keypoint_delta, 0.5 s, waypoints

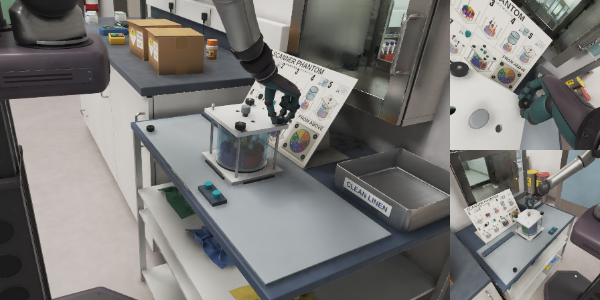R 166 360 940, 5 100 3, 91 -6 41, 17, tips 7 30 124, 25 58 125, 6 66 126, -10 43 56, -22 42 51. Base. Camera 1317, 3 44 90, 100 -6 0

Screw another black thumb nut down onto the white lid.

R501500499478502490523499509t509487500i498517500m500507499r500498506l501498505 B501499500
